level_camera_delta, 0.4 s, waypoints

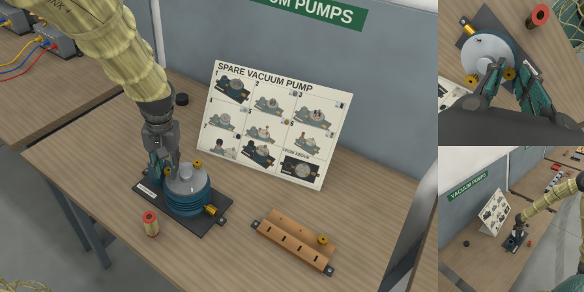R -129 635 563, 1 100 -1, -99 1 11, 30. Base. Camera 1653, 1 70 71, 100 -2 0

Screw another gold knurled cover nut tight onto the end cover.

R509501485500500500499 B500500500
